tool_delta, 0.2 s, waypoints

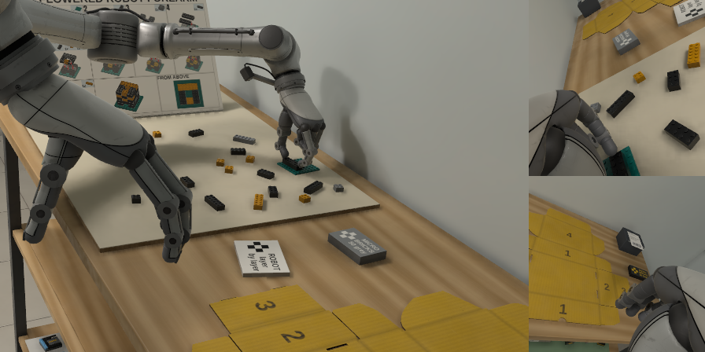R -117 318 599, 0 100 0, 100 0 -2, 104, tips 9 -10 133, 25 112 135, 7 113 135, -11 113 131. L 106 573 1439, -6 100 -5, -61 1 79, 26, tips 15 -20 122, 17 -76 124, 7 -48 68, -11 -46 60. Base. Camera 598, 3 39 92, 100 -8 0

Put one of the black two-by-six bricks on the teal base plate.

R500500500 L501500501500500500485t501491499i501508498m500500500r500500500 B500500500
